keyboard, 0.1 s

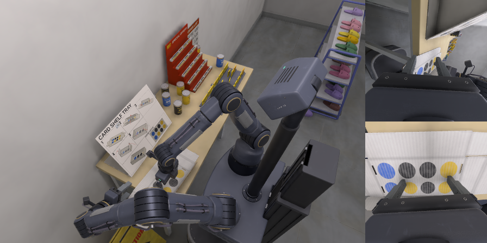R -82 1011 459, -1 100 0, 50 0 87, 110. L -254 979 398, 42 50 76, 24 -87 44, 51. Base. Camera 1851, -1 79 62, 100 2 0

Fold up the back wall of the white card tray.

L> f12 w6 e1
